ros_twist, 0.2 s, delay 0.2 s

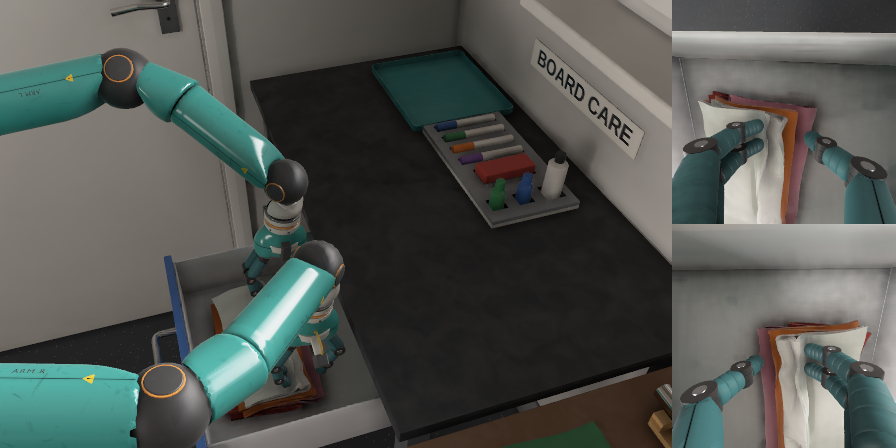R 590 -128 735, -13 1 -99, -99 -1 13, 44, tips 0 -31 146, 12 30 147, -12 30 147. L 592 60 735, -13 -1 -99, 99 0 -13, 44, tips 0 31 146, 12 -30 147, -12 -30 147. Base. Camera 464 -734 1622, 21 70 -68, 95 -30 -1

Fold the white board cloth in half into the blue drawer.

right_twist: {linear: {x: 0.002, y: -0.002, z: 0.003}, angular: {x: 0.00, y: -0.03, z: 0.00}}
right_gripper: {position: 0.053}
right_thumb: {thumb_x: 0.000, thumb_y: 0.000, thumb_z: 0.000}
right_index: {index_x: 0.000, index_y: 0.000, index_z: 0.000}
right_middle: {middle_x: 0.000, middle_y: 0.000, middle_z: 0.000}
left_twist: {linear: {x: 0.003, y: -0.002, z: 0.002}, angular: {x: 0.00, y: -0.03, z: 0.00}}
left_gripper: {position: 0.052}
left_thumb: {thumb_x: 0.000, thumb_y: 0.000, thumb_z: 0.000}
left_index: {index_x: 0.000, index_y: 0.000, index_z: 0.000}
left_middle: {middle_x: 0.000, middle_y: 0.000, middle_z: 0.000}
cmd_vel: {linear: {x: 0.000, y: 0.000}, angular: {z: 0.00}}
